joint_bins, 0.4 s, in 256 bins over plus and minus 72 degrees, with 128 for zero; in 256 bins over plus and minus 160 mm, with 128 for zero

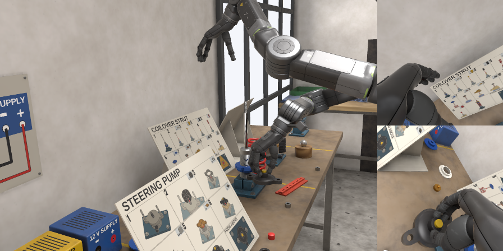R joints 69 8 -85 99 40 -71 53, 416 134 124, 1 0 -100, 76 65 1, 20, tips 15 30 124, 24 65 125, 6 64 124, -10 43 56, -22 42 51. L joints 105 3 -50 51 46 -101 35, 614 48 501, 0 0 -100, -100 0 0, 96, tips 15 12 123, 21 -106 124, 4 -106 125, -13 -107 122, -28 -104 102. Torso joints 320. Base. Camera 78 1254 567, 47 -85 -23, -88 -48 -5

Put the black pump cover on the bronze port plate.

132 150 137 161 131 101 152 13 128 128 128 128 128 128 128 128 128 128 128 128 128 128 128 128 128 128 127 128 128 128 255 128 128 128 128 128 128 128 128 128 128 128 128 128 128 128 127 128 128 128
